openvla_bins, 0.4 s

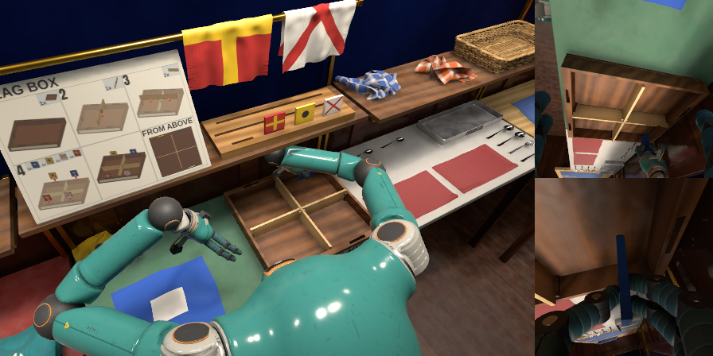R 143 -31 1290, 50 20 84, -46 -76 46, 2, tips 0 -9 145, 12 9 146, -12 9 146. L -134 157 922, 35 35 87, -65 -58 49, 126, tips 0 75 145, 12 -74 147, -12 -74 147. Base. Camera 1795, 2 -70 -71

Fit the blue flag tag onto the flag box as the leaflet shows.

124 123 133 122 133 123 0 128 128 128 128 128 128 128 128 128 128 128 128 128 128 128 255 128 128 128 128 128 128 128 128 128 128 128 128
